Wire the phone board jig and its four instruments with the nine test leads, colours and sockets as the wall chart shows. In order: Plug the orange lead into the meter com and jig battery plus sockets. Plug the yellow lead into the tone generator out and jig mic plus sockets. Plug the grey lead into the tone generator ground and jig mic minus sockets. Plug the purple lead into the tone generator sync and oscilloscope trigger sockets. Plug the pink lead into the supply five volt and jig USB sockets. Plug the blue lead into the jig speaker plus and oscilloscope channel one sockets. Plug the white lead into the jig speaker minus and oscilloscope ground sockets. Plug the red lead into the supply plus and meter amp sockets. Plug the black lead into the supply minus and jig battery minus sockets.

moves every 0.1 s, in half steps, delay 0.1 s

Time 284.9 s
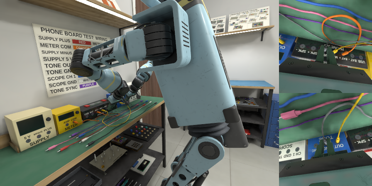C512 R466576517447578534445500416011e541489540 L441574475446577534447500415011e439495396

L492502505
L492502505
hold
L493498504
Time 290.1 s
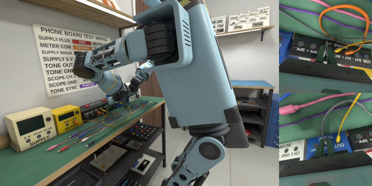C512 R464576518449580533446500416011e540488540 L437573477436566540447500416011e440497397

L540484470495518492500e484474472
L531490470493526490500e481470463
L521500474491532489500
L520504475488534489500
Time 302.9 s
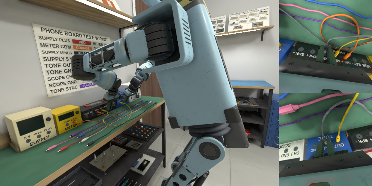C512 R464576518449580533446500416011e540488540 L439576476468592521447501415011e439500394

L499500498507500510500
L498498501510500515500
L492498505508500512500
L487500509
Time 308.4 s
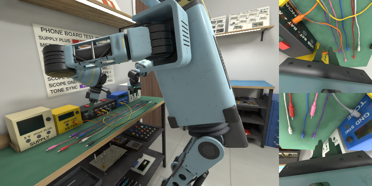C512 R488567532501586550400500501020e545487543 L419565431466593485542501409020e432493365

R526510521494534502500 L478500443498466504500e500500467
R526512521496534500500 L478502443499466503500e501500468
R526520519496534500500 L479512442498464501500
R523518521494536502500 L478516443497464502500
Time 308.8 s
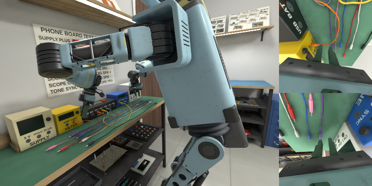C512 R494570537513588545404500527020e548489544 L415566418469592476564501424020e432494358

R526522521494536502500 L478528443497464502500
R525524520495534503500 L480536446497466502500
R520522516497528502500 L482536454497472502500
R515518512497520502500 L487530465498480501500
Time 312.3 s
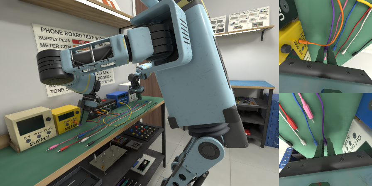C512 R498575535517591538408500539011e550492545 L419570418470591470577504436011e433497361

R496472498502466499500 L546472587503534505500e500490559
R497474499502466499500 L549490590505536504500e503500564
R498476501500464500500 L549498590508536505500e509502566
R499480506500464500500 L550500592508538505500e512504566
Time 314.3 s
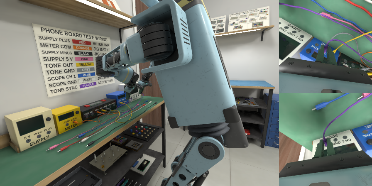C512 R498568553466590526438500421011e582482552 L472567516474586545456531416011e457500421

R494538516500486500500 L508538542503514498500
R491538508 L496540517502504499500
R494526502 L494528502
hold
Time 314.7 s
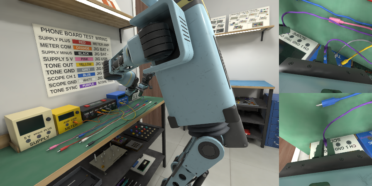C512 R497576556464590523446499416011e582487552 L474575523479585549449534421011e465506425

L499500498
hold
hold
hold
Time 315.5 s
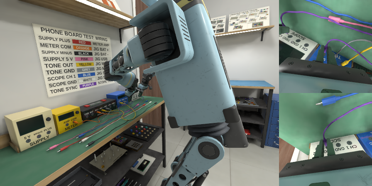C512 R496576557463590523447499416011e581487552 L472575524479585549449533421011e466506426

R487500509 L487500509
R487500506 L487500509
L492500505
R490500507 L493500504500500500500
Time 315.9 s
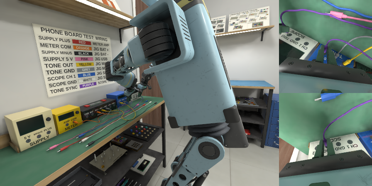C512 R495576558464591522446500416011e579487552 L471575526480585549449533421011e467507426

hold
hold
R497500502
R502500499501500502500
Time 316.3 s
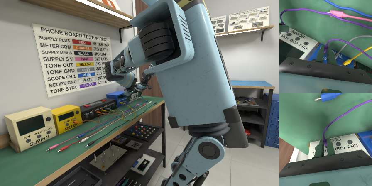C512 R495576558464590522446500416011e580487552 L471575526480585549449534421011e467507427

R503502498498500497500
R502502499495500492500
R494500502496500493500
R490502507
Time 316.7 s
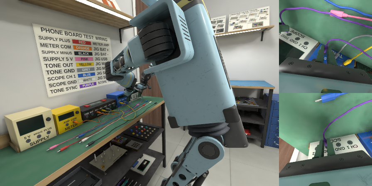C512 R495576558467592520446499416011e578486552 L471575526480585549449534421011e467507427

hold
R496500505
R498500504 L496500500
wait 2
R494500506 L492500503
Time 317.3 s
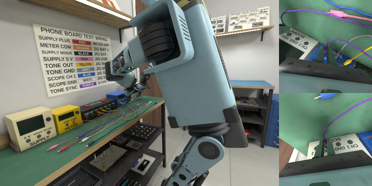C512 R494577558467592520447499415011e577486552 L470575526480585549449534421011e467507426

R491500508 L489500505
R488500510 L487500509
R486500511 L485500510
R486500511 L485500510
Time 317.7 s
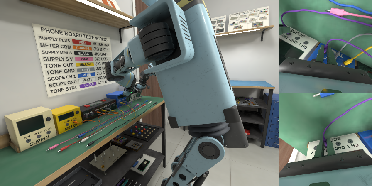C512 R493576558468593520447499415011e576486552 L470575526480585549449533421011e467507427

R483500514 L482500512
R479500516 L478500514
R478500517 L475500516
R483500514
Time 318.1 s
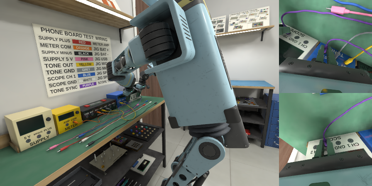C512 R492577559469593519447500415011e574486552 L468575527481586548449533420011e469507428

hold
hold
R491500508 L488500508
R498500504502500503512 L495500503502500503512
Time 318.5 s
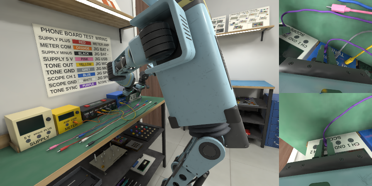C512 R492577559469593519447500416011e574487552 L468575527481586548449533420011e468507428

R499500503
L500504500
hold
R502494499 L502494496
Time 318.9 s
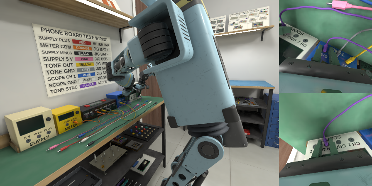C512 R491577560468592520447500415023e575487552 L467575528480585548449533420023e468507428

R505480497 L504472488e476476492
R507464493500502500500e516478502 L503450475500496500500
R509456485500510500500 L488454444498488501500
R508456476501516502500 L468468418497478502500
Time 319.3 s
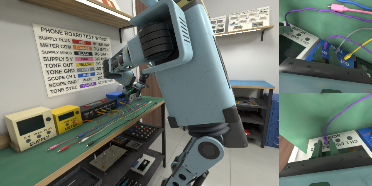C512 R493571559468592521445499416023e578483552 L468568523478585548451533420023e460501423

R505474471500522500500 L454486403494472502500e440480444
R499488469500526500500 L450496401492470503500e447482444
R498496468501528502500 L447502396492468503500e450488442
R499500469501528502500 L449502395491468501500e455490438
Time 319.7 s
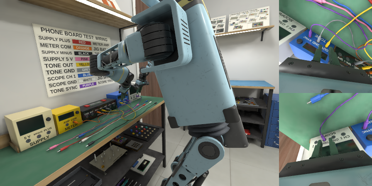C512 R494566552471592526431500427023e576482552 L459565502468586539468529410023e447498410

R498500471500528500500 L447500396491468501500e460490438
R497500469500528500500 L448500398493468500500e464492437
R498502468500528500500 L449504395493466500500e468494435
R499500469500526500500 L448500398491468501500e472492435
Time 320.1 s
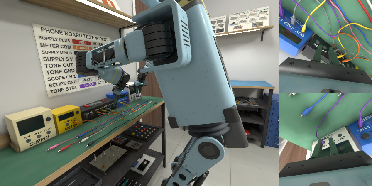C512 R493566545477592532417500444023e570483551 L447565479460588526491524403023e439496395

R499500469500526500500 L448500398491468501500e474494434
R498500468503528501500 L450502397492468498500e476494430
R497500469503528501500 L449502395492468498500e479492428
R498500471500528500500 L448500398493468500500e485490429
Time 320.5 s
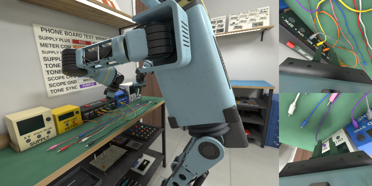C512 R493566539484591538407500462023e562484550 L436565457456589511514519403023e434494380

R499502469500528500500 L448502398492468498500e488494427
R499502469500528500497 L449500399493468497500e493494426
R499504469500526500500 L451500398493468497500e494492425
R498504471500526500500 L452500400493470497500e498492427
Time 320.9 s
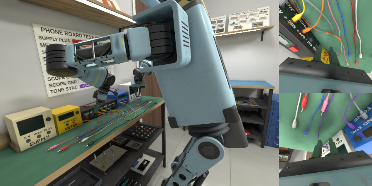C512 R493566532493591540402500483020e555486547 L425565434456590496538514408023e432492363

R498508468500528500500 L452500400493470497500e504494428
R497508469500528500500 L449498399493470497497e507492429
R499512469500528500500 L450500401493470497500e510492434
R499516469502528499500 L449502399492468495500e511494436
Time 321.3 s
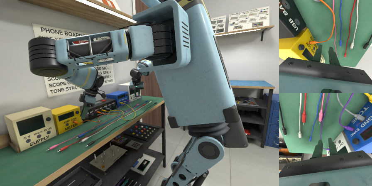C512 R492568526500591541400500501020e549488545 L415565415460590484555510417022e433491351

R498514471502526499500 L449500402495468496500e514496441
R499524469500526500500 L455512405495470496500e515500445
R498522471501526502500 L458522413495474496500e513502458
R500526471500526500500 L462536422497478495500e510508472
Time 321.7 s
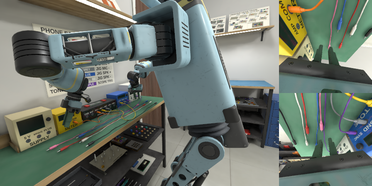C512 R492571520509591541402500522020e542492541 L405566393469591472574505433020e436490337

R499518479500520500500 L470540439498482497500
R499514484500514500500 L479538456499486498500
L490524478
R501502497
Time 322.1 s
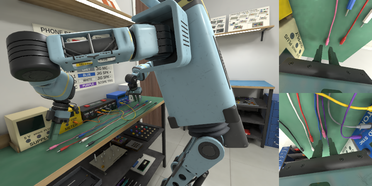C512 R492576515516591539407500537020e538496538 L398575379476591466583501444020e438493333

R500500500500500500500 L500498500
hold
hold
hold
R502518499500502500495 L504516502498498501500
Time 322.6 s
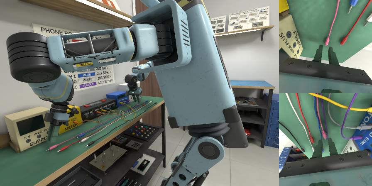C512 R492576514516591539407500538020e538497537 L398576378476591466583501444020e438493332

R502534499499504498500 L508532505498496501500
R500538500 L506536506
R500530500 L502530503
R502520499 L500520500
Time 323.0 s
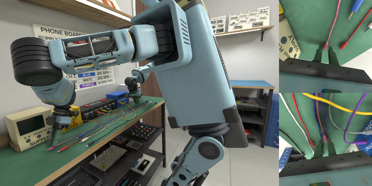C512 R492583514518591538408501539015e537501536 L398582379476591465584501446020e437496335

R500510500 L502510499
R500510500498500501485 L500506500500500500480
hold
hold
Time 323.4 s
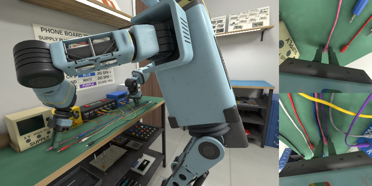C512 R492583514517591538408501540011e537501536 L399583379476590465584501446011e437497336

R500510500
hold
hold
hold
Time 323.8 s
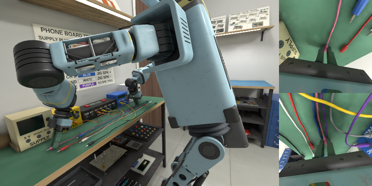C512 R492583514517591538408501540011e537501536 L399583379476590465584501446011e437497336

R495494482 L513488516502502499500
R488476460500498500500 L525470527502506499500
R474452448501488502500 L521456525500518500500
R461436444502478506500e462462477 L515456516499530498500e501472487
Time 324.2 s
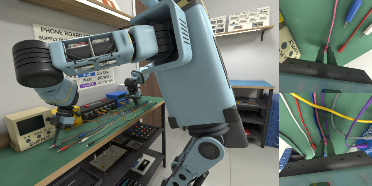C512 R490580509516591539407500538011e533499534 L402579383475591466582501443011e437495335

R452438440502472506500 L509462511500536500500
R444448439503468508500 L504466507500538500500
R442470440503466508500 L502470503499538498500
R441486438501464509500 L498470504500538500500
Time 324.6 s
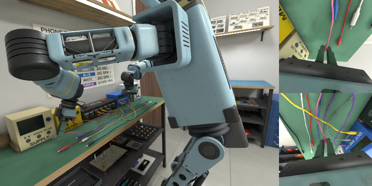C512 R479568496502591542401495516011e523493526 L404571385466590474563501422011e439490329

R442498440501464509500 L493476500500536500500
R439500439499464510500 L489482498500536500500
R442502440499466510500 L485488495500536500500
R441502438498466508500 L480492491500538500500
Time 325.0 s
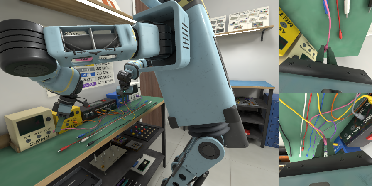C512 R466567483485590541401488489011e516493517 L402566385460590484539501408011e442488323

R442502440498464508500 L476496489500538500500e517490470
R442500440497464509500 L472500487501538502500e515490476
R442500440497464509500 L471502488501536502500
R441500438497464509500 L471504485500536500500
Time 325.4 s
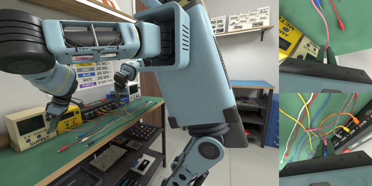C512 R453567469469589533409482464011e511493509 L396565382456590496511501401011e446487317

R442500440497466509500 L470506483500538500500
R442500440495466508500 L469504485500538500500
R442500440495464508500 L470504486500538500500
R442500440494464509500 L470504486501538502500
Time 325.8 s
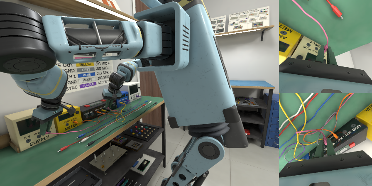C512 R440567456456588521423476441011e507494501 L390566379457590508482500402011e449487312

R442500440493466507500 L469504485501536502500
R442504440494466506500 L470506486500536500500
R444514450494468506500 L467516490500536500500
R451528465495474503500 L467528493500530500500
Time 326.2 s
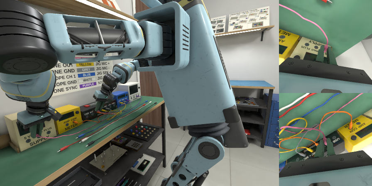C512 R427568443449586505442469425011e504497492 L383567376460590520456500410011e450487311

R469538485497486502500 L476538499500518500500
R484540501 L486540504
R496528505 L496526505
hold
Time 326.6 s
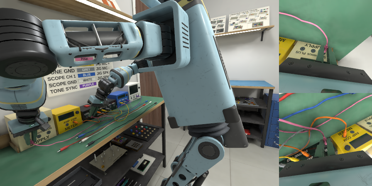C512 R421576440447585498449467420011e504503488 L378575376463590524446501416011e447490315

R501500502 L500500500
hold
hold
R497500502 L498500501
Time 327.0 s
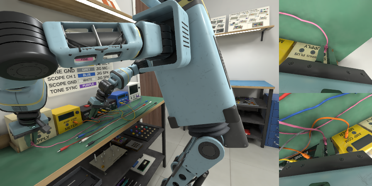C512 R421576440447585498449467420011e504503488 L378575376463590524446500416011e447490315

R495498503499500498500 L495498503
R492500505 L492500505
R488500508 L490500507e490494514
R488500508 L488500508
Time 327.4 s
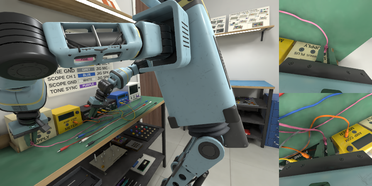C512 R419576441448585498449467421011e504503487 L377575377463590524446501416011e446489317

R490500507 L488498508
R493500504 L492500505
hold
hold
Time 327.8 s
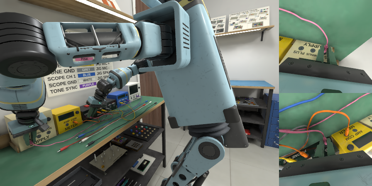C512 R418576442448585497449467421011e504503487 L375575378463590524446501416011e445489318

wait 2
R496502505 L495502503
R493502507 L492502505
R489500509 L488502508
R486500511 L487502509
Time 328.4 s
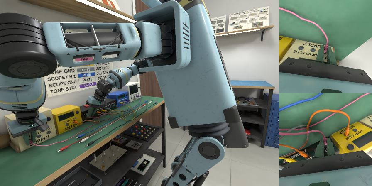C512 R417576442448585497449467420011e504503486 L375575378463590524446500416011e444489319

R486502511 L487502509
R484502513 L483502511
R483502514 L480502513
R479502516 L477502512
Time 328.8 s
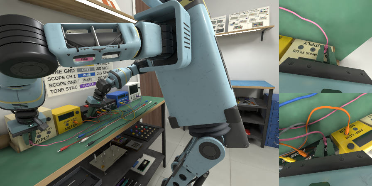C512 R417576443449586497449467421011e504504485 L373575379464590524446500416011e443489321

R479502516 L480502513
hold
L480502510500500504500
R486502511
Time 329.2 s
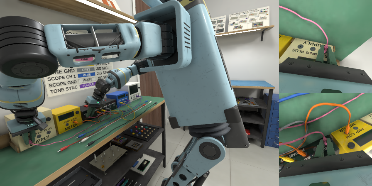C512 R416576443449586497449467421011e504504485 L373575379465591523446500416011e443489321

hold
L483502511
R491502508 L490502507
R494502506502502503513 L497502502502502503512
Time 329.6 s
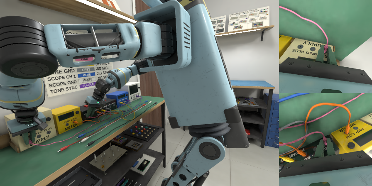C512 R416576443449586497449467421011e504504485 L373575379464591523446500416011e443489321

R496502505 L498502501
L500502500501500502500
R502500499500500500500 L502500499
R504490500 L503492498
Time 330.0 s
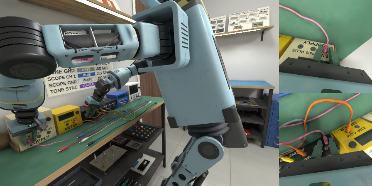C512 R415576444448585498449467421024e504504485 L373575380463590524446500416023e443489320

R514466503 L508470495500498500500
R530450514502506499500 L518450495500494500500
R552458536503518498500 L530454502500482500500
R567476556504528495500 L538472511499470498500
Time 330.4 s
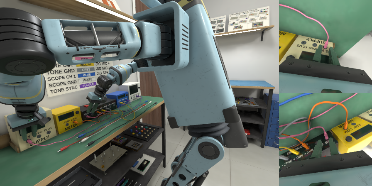C512 R422568447448586502444468424024e505497494 L377567379461590521451500413023e447487315

R573490572504534495500 L537486517500466500500
R574498578506536494500 L535494518500464500500
R576502577506538494500 L535500518500464500500e491494513
R576502577505538492500 L534500519500464500500
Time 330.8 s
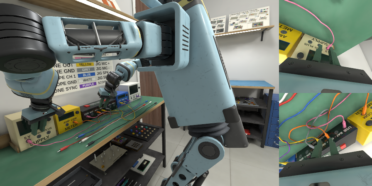C512 R438566463454587518425473440024e510493508 L385565382457590511476500403023e446486316

R577502579505538492500 L534498519500464500500
R577502579503538491497 L535502518499464498500
R576502577503538491497 L535500518500464500500
R577502579503538491500 L535500518500464500500
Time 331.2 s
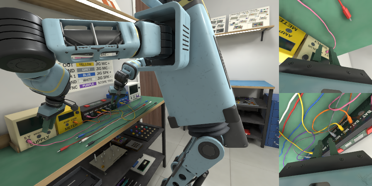C512 R453566478464588530411478460021e515491517 L392565386456590500500500400023e444486319

R577502579503538491500 L534500516499466498500
R577502579502538492500e539490546 L534500519501466497500
R576502577502538492500 L534500519502464499500e483498532
R576502577501538490500 L535502518500464500497
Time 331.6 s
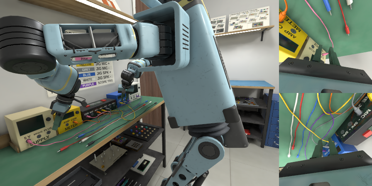C512 R470566495480589540402484486021e524490528 L400565390459590489527501404023e441487325

R577500579501538490500 L534500519500464500500
R577502579501538490500 L537506517499464498500
R576500577499538491500 L535508518500466500500
R576500577497536492500 L534514516500466500500
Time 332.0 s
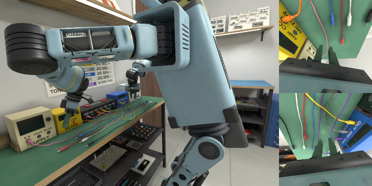C512 R486566512498590543402491514021e536489538 L407566394463591479552501414020e437488333

R576504577497536492500 L535518518500464500500
R572510575499536491500 L535522518500464500500e489514543
R569526570497534492500 L535528518500464500500e491516541
R562536562497530492500 L532530517500468500500e493520538
